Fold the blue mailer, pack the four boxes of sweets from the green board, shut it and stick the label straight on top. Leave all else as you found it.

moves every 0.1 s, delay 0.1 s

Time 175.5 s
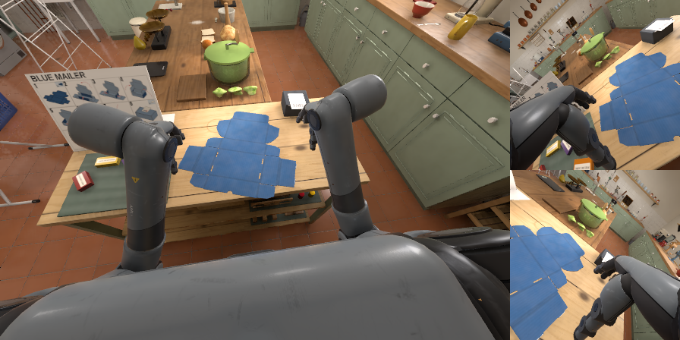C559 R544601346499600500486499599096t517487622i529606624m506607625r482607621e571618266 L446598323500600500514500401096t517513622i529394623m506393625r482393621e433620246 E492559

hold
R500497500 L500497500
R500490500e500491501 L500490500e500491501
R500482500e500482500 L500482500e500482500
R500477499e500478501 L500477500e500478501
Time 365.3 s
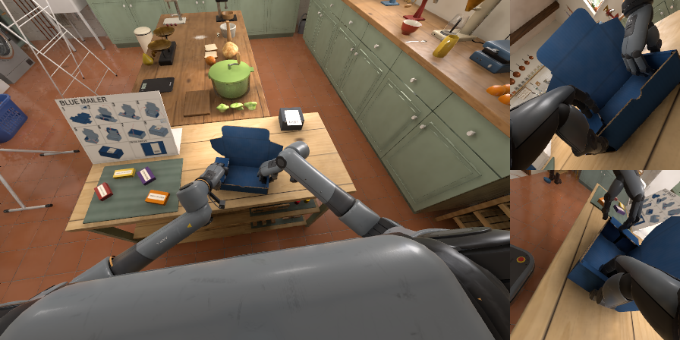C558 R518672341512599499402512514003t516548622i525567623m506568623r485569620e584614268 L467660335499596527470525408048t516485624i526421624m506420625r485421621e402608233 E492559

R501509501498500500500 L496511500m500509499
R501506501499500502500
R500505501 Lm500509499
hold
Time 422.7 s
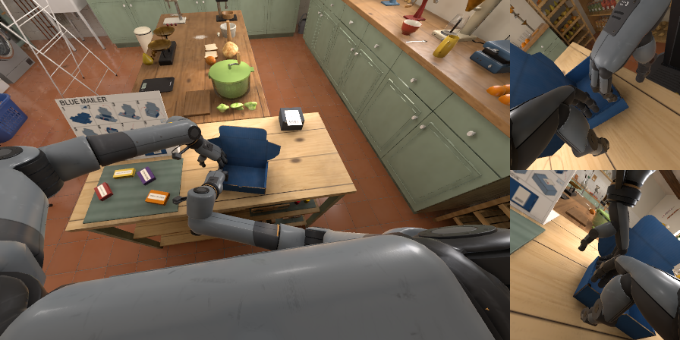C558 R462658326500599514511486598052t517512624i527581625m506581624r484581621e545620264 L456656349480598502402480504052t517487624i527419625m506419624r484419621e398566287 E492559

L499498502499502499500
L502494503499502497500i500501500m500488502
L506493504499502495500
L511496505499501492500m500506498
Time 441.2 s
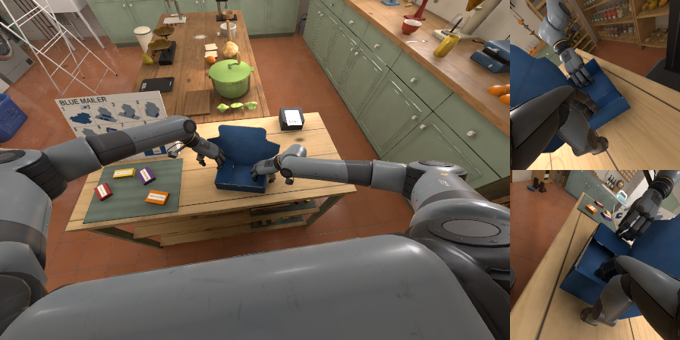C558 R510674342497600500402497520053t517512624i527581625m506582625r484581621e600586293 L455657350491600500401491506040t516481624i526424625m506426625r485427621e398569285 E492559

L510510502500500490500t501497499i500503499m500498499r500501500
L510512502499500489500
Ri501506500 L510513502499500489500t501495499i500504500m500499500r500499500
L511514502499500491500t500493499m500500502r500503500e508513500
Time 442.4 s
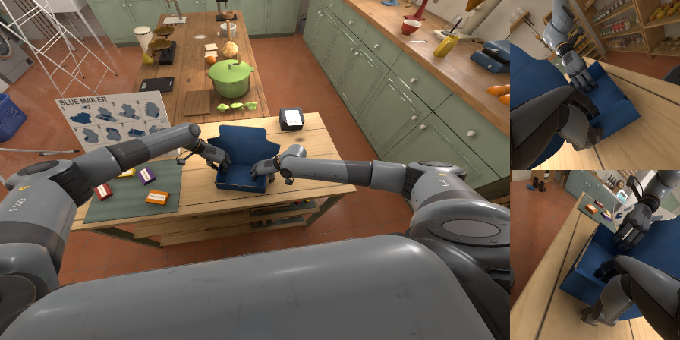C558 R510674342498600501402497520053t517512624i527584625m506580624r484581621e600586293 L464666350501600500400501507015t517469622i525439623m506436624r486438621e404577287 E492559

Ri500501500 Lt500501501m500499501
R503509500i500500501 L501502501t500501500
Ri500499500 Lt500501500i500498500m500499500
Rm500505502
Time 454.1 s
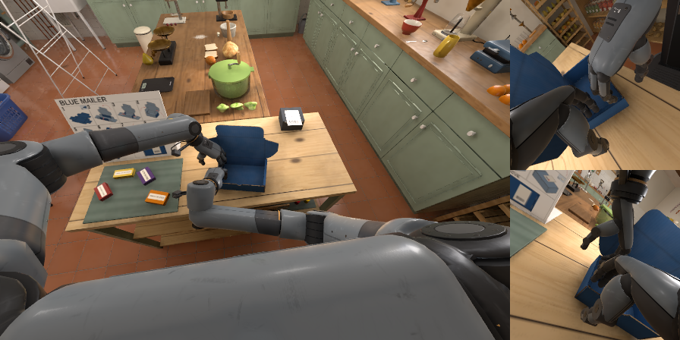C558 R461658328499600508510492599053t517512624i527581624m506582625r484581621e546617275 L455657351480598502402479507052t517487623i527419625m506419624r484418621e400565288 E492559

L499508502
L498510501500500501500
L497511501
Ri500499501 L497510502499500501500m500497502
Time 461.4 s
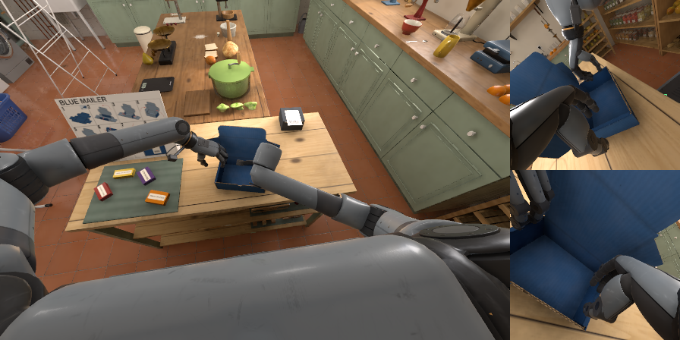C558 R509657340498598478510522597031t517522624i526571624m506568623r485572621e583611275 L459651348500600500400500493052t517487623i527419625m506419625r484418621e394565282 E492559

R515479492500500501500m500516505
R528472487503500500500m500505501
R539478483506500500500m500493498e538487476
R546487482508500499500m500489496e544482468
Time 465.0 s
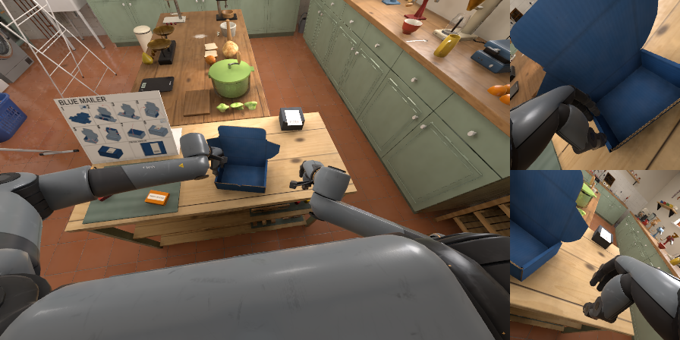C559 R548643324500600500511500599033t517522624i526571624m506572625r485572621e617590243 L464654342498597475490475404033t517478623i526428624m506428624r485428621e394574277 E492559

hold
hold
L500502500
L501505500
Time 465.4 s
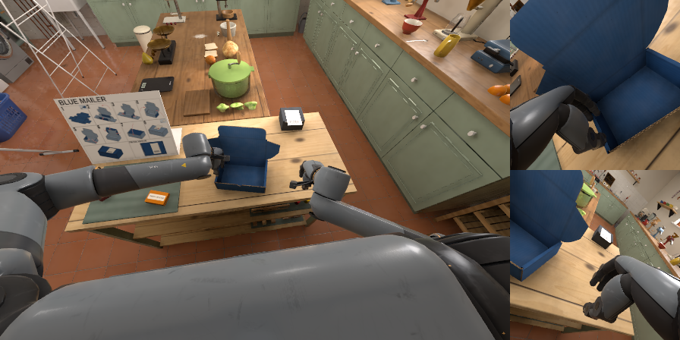C559 R548643324500600500511500599033t517522624i526571624m506572625r485572621e617590243 L464654343497597475490475404033t517478623i526428624m506428624r485428621e394574277 E492559

L501506500
L501506500
L500507500
L500507500
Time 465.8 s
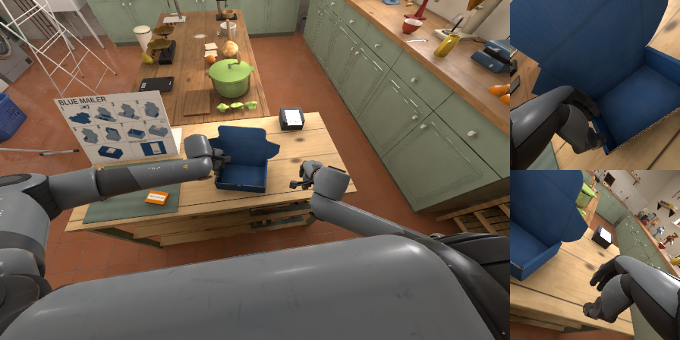C559 R548643324500600500511500599033t517522624i526571624m506572625r485572621e617590243 L465656343497597475490475404033t517478623i526428624m506428624r485428621e395576277 E492559

L500508500
L500510499
L499512498m500497502
L499513497m500495504
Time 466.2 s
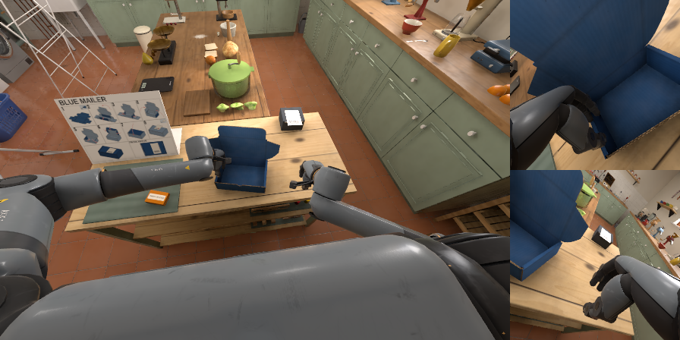C558 R548643324500600500511500599033t517522624i526571624m506572625r485572621e617590243 L465658344497597477490477403031t517478623i526428624m506433621r485428621e396577278 E492559

L499513496m500493505
L498512495m500490505
Lm500488506
L498512495497499499500m500487506
Lm500485507
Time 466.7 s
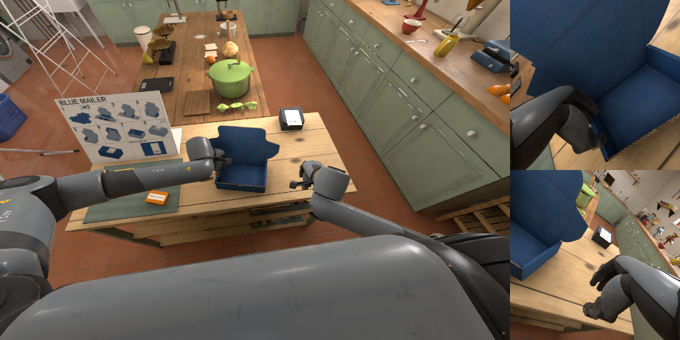C558 R548643325500600500511500599033t517522624i526571624m506572625r485572621e617590244 L465658345497598478490478403030t517478623i526428624m506435621r485428621e396577278 E492559

L498510495m500484507
L498502494m500482508
L497492494m500481507e494491499
L489482494500500499500e487485493
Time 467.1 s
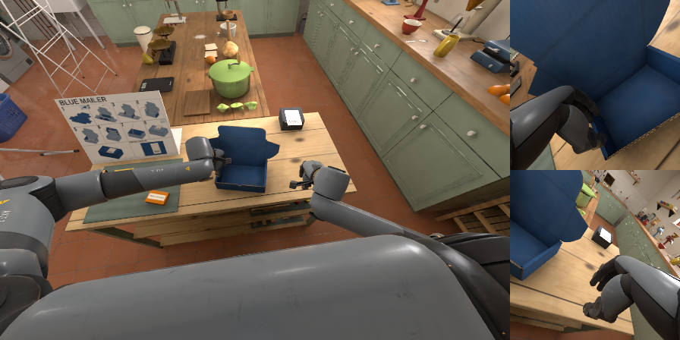C558 R548643325500600500511500599033t517522624i526571624m506572625r485572621e617590243 L465657344497597477490477403032t517478623i526428624m506430625r485428621e394576277 E492559

L479476493503500499500m500488502e479481483
L469478489506500499500m500506498e474480473
L462485486509500499500m500511496
L458491485510500499500m500511496
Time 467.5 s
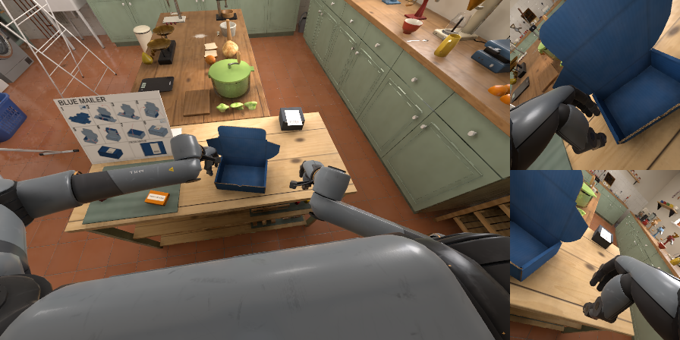C559 R548644324500600500511500599033t517522624i526571624m506572625r485572621e617590243 L452647339499599486490486401036t517478623i526428624m506423626r485428621e384568266 E492559

L459496486509500499500m500505498
L475499492
L492500497501500500500
hold
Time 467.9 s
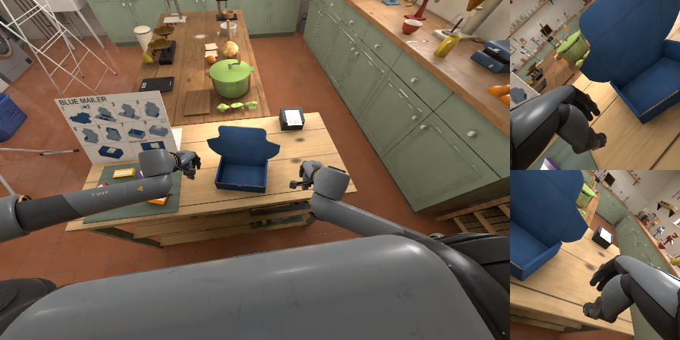C558 R548643324500600500511500599033t517522624i526571624m506572625r485572621e617590243 L442646336500600494490494401034t517478623i526428624m506428624r485428621e379564255 E492559

hold
hold
hold
L499501500
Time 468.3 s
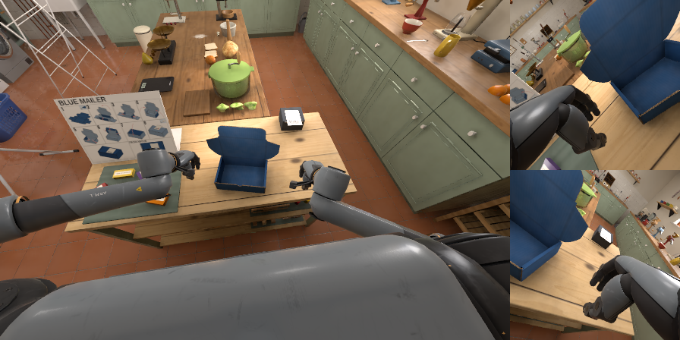C559 R548644324500600500511500599033t517522624i526571624m506572625r485572621e617590243 L441646336500600494490494401034t517478623i526428624m506428624r485428621e378564255 E492559

L499501501
hold
hold
hold
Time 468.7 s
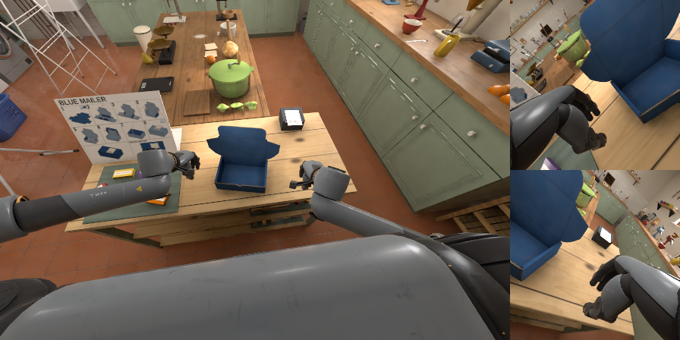C559 R548644324500600500511500599033t517522624i526571624m506572625r485572621e617590243 L441646336500600494490494401034t517478623i526428624m506428624r485428621e378564255 E492559

E508498
E532494
E565487
E594481
E609478
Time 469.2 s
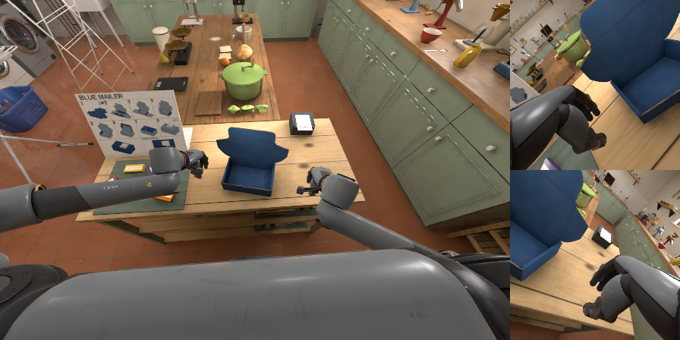C556 R567644311500600500532500595033t517522624i526571624m506572625r485572621e617591217 L465647346498600494469494405034t517478623i526428624m506428624r485428621e386564281 E505556

E604479
E580484
hold
hold
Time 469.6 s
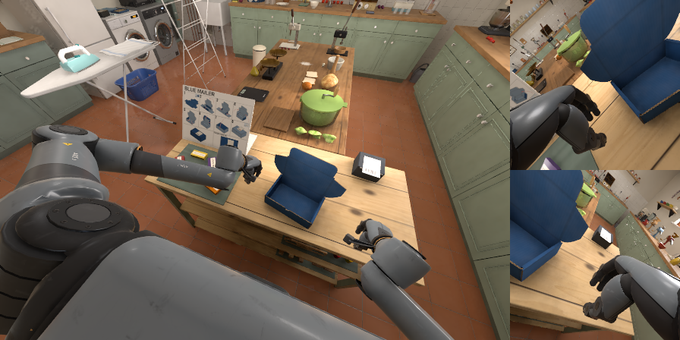C552 R592646281500600500565500576033t517522624i526571624m506572625r485572621e603593175 L510649350496600495436494423034t517478623i526428624m506428624r485428621e413566319 E526552

hold
hold
hold
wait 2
Rt500499500i500501501
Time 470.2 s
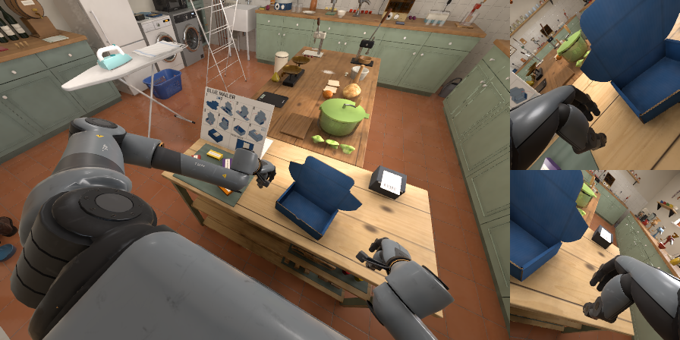C551 R593646279500600500567500575034t517521624i526573625m506572625r485572621e602593172 L513649350496600495434494425034t517478623i526428624m506428624r485428621e415566321 E528552

Rt499494501i501507502m500504501r500497499
Rt499483501i502520502m500514502r501483489
Rt500473499i502525500m500526501r502469470
Rt501476498i502522497m500523500r501474454
Rt501485498m500520498r500487462
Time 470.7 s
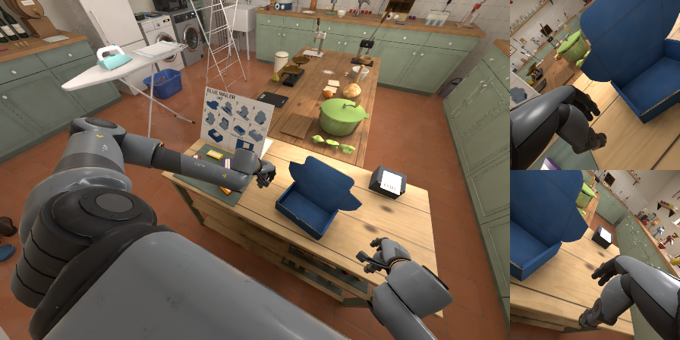C551 R593646279500600500567500575089t517494624i528600625m506599626r487539580e602593172 L513649350496600495434494425034t517478623i526428624m506428624r485428621e415566321 E528552

Rt500490498i501507498r500498481
Ri500502500r500499494
Rr500501496
Ri500502500
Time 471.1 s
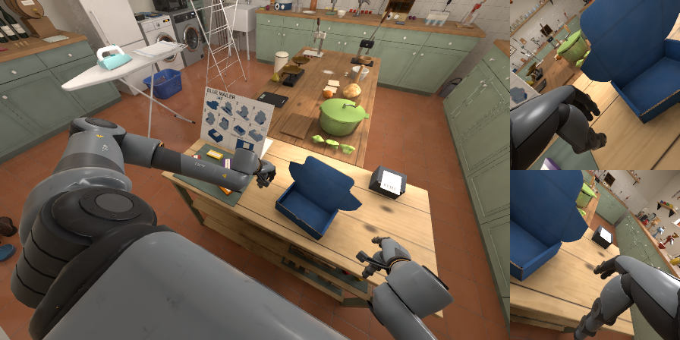C551 R593646279500600500567500575096t517487622i529604624m506607625r487539567e602593172 L513649350496600495434494425034t517478623i526428624m506428624r485428621e415566321 E528552

Lt500506501i501492502m500497501r500503499
Lt500518502i501484502m500486502r501517489
Lt500528500i503473500m500474501r502528472
Lt500527497i502475497m500471499r501526455
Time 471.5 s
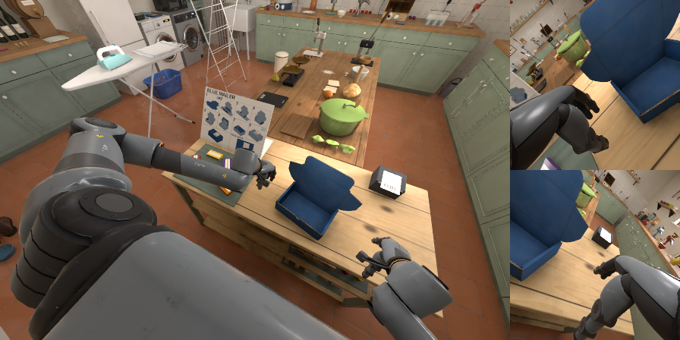C551 R593646279500600500567500575096t517487622i529605624m506607625r487540567e602593172 L513649350496600495434494425068t516496625i527410627m506413626r487447607e415566321 E528552

Lm500480498r500513463
Li501493498r500502478
Lr500500492
Lr500500496
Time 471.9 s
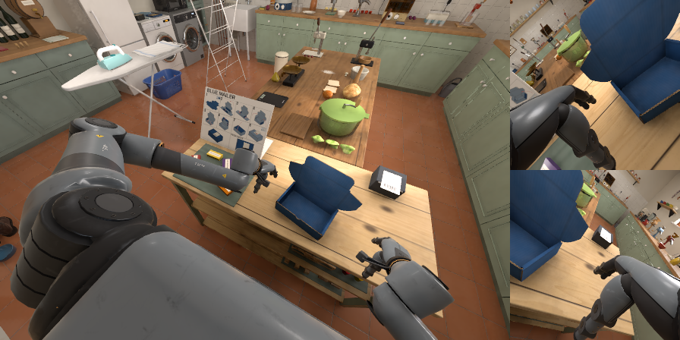C551 R593646279500600500567500575096t517487622i529605624m506607625r487540567e602593172 L513649350496600495434494425096t516512622i529393623m506393625r487460569e415566321 E528552

Lr500500498
hold
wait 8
R508514514t500508502i500498501m500499500 L479504509501501499500t500493502i500502501m500502500
R516528529t500513502i499493501m500493500 L458509517502502499500t500492502i499505502m500505500
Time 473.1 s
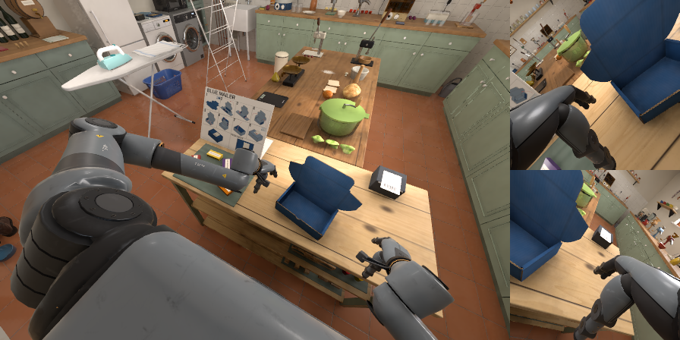C551 R594648281500600500567500575096t517489622i529604624m506607625r487540567e601594175 L510649352497600496434495425096t517511622i529394623m506394624r487460567e412565320 E528552

R518533535t500517502i499489501m500488500 L448510519502502499500m500505500
R517531533500499500500t500512500i499489500m500489500e502516530 L447509517501502499500i500505501m500505500
R512520521t500510500i499491500m500488500e502509520 L446508514501503499500i500504500m500505500
R504505505t500510500i499491500m500488500e501502505 L448506512501503498500i500502499
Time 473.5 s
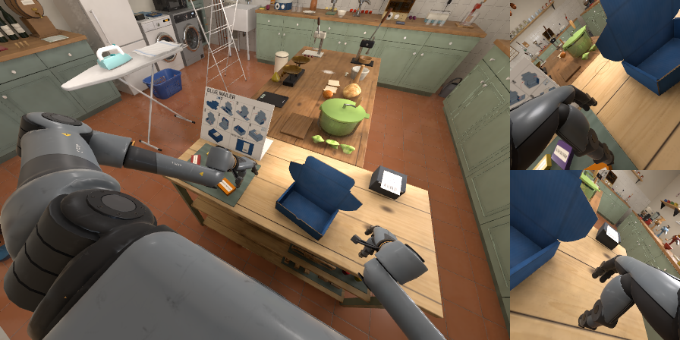C551 R601660293500600499566501575068t517507624i527590625m506593625r487540567e602601186 L487653359498600498431497428086t517505624i528403626m506400624r487460567e402556311 E528552

R493487486t500513500i499490500m500488500e501493487 L448505512501502498500i500499498
R485472471t500512500i499491500m500488500e501484474 L450507512502502499500
R481466465i499490500m500488500e500479469 L460516509i500498498
R482469468t500502500i500495500m500495500e500479473 L475523505500501500500t500496500i500497500m500502500
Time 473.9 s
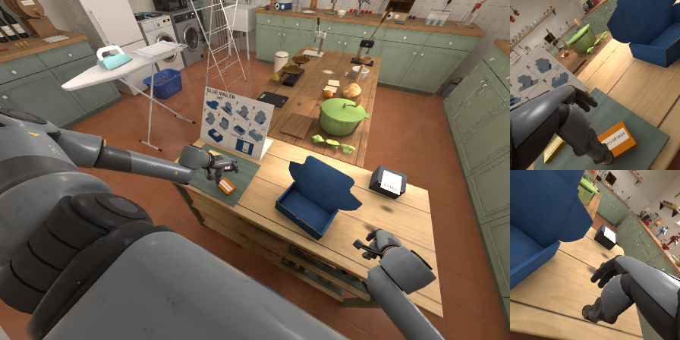C551 R596651284500600501566500575040t517520624i526578625m506577625r487540567e603596177 L467657364500600501429500430085t517504624i528403625m506402624r487460567e397552305 E528552

R490481481t500502500i499494500m500495500 L489517503t501500500i500499500m500499500
R497494494499500500500t500503499i500496499m500498499 Lt500501500m500499500
R501500500t500501500m500498500 Lm500499500
Rm500499500
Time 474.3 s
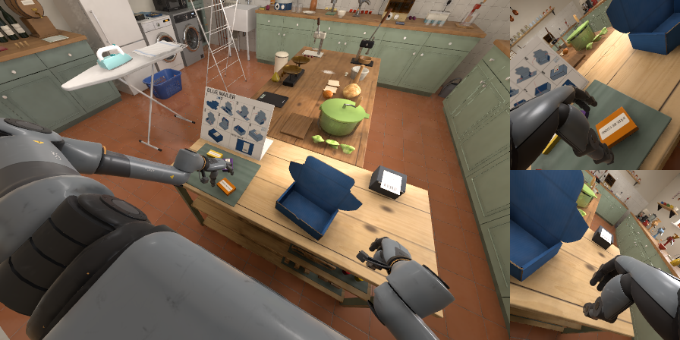C551 R593646279500600500566500575033t517523624i526572624m506572624r487540567e602592173 L464662365500600500428500430086t517504624i528402625m506402624r487460567e396555304 E528552

Rt500499500
hold
hold
L500500499
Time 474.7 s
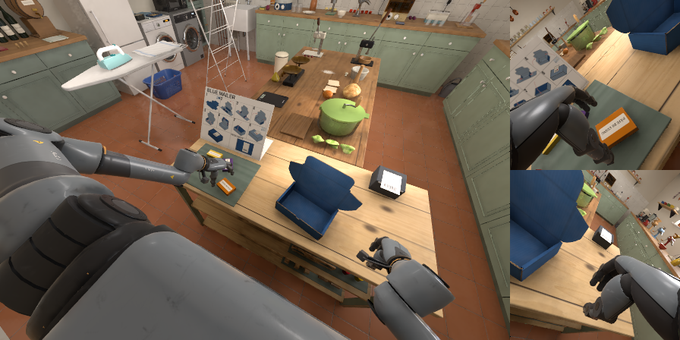C551 R593646279500600500566500575033t517522624i526572624m506572625r487540567e603592173 L464662365500600500428500430086t517504624i528402625m506402624r487460567e397555304 E528552

hold
hold
hold
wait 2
Le497506495
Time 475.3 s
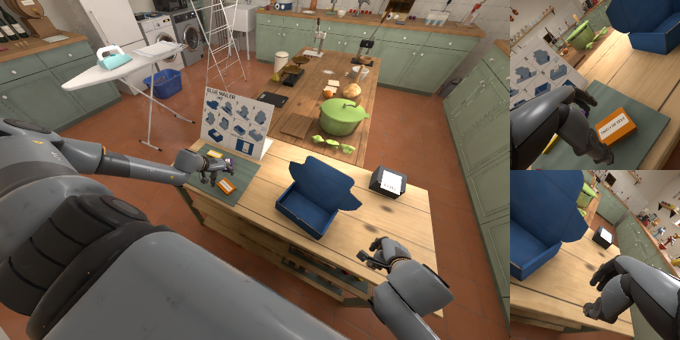C551 R593646279500600500566500575033t517522624i526572624m506572625r487540567e603592173 L464662365500600500428500430086t517504624i528402625m506402624r487460567e396555304 E528552

hold
L500500499500500500500e495510491
L500499501e494512489
Le494513488
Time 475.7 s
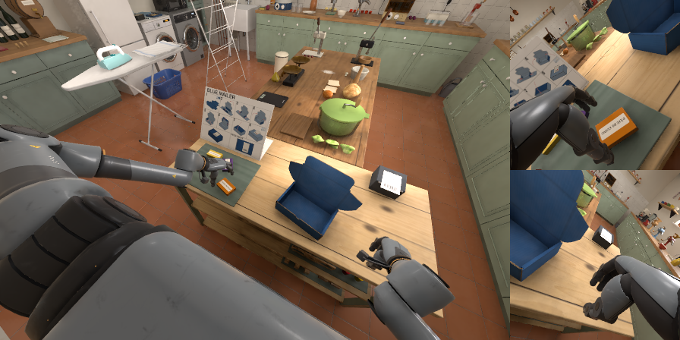C551 R593646279500600500566500575033t517522624i526572624m506572625r487540567e603592173 L464662365500600500428500430086t517504624i528402625m506402624r487460567e394559301 E528552

L500500500501500500500e495515488
Le495518486
Le495520484
Le496524482
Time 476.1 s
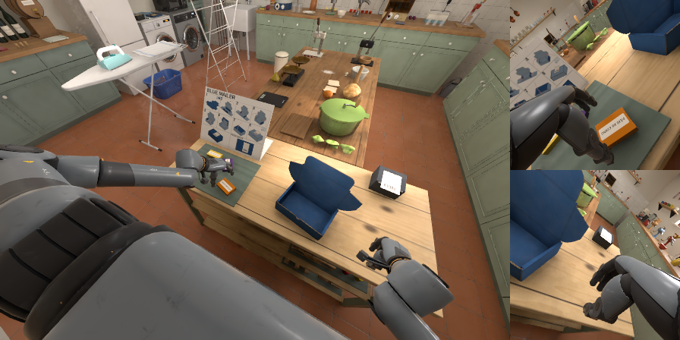C551 R593646279500600500566500575033t517522624i526572624m506572625r487540567e603592173 L464662365501600501428501430086t517504624i528402625m506402624r487460567e392566295 E528552

Le498529480
Le500533477
Le504537475
Le509541473
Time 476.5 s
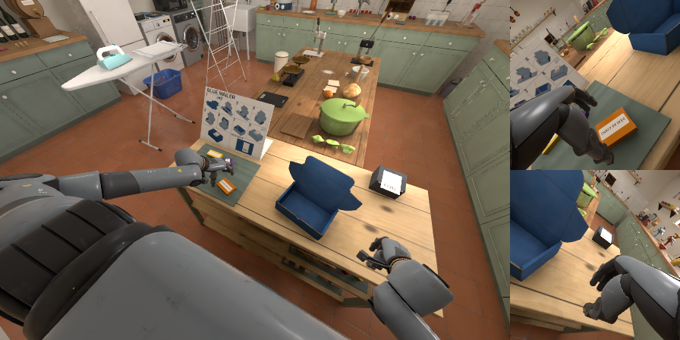C551 R593646279500600500566500575033t517522624i526572624m506572625r487540567e603592173 L464661365501600501428501431086t517504624i528402625m506402624r487460567e392580285 E528552

Le514543472
L500501499e520544473
Le526544474
Le533543476
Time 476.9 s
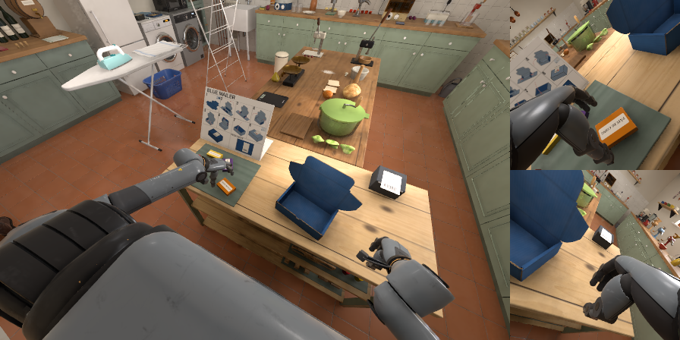C551 R593646279500600500566500575033t517522624i526572624m506572625r487540567e603592173 L464662365501600501428501431086t517504624i528402625m506402624r487460567e401599273 E528552

Le539541478
Le539534483
L501501500e525519491
Le509506498
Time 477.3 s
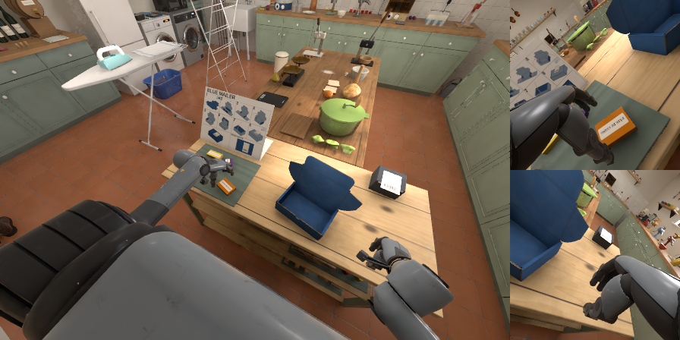C551 R593646279500600500566500575033t517522624i526572624m506572625r487540567e603592173 L464662365501600501428501431086t517504624i528402625m506402624r487460567e415613266 E528552

hold
hold
L500499500
L502506497499500500500t500497500i500505500m500505500
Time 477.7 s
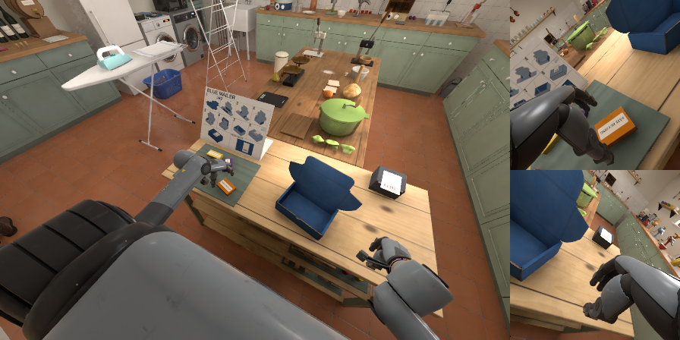C551 R593646279500600500566500575033t517522624i526572624m506572625r487540567e603592173 L464662365500600501428501431086t517504624i528402625m506402624r487460567e415613266 E528552

L506519492499499500500
L507525491499499500500t500497500i500505500m500505500
L506522493t500497499i500505500m500505500
L503516496i500505500m500505500
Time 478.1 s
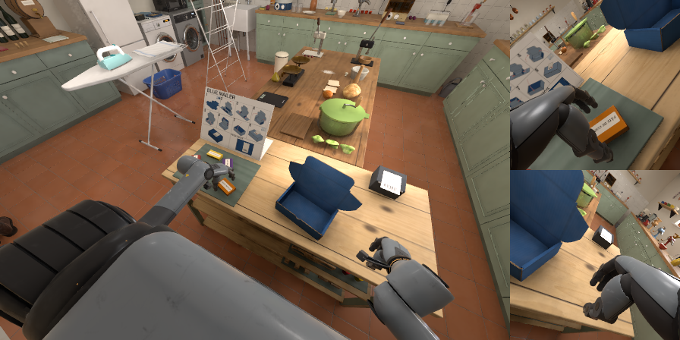C551 R593646279500600500566500575033t517522624i526572624m506572625r487540567e603592173 L467670362500600500429500430075t517500624i528409625m506409624r487460567e417615264 E528552

L501512498t500497500i500505500m500505500
L500507499t500494500i500505500m500505500
Lt500494500i500505500m500505500
Lt500495500i500505500m500505500
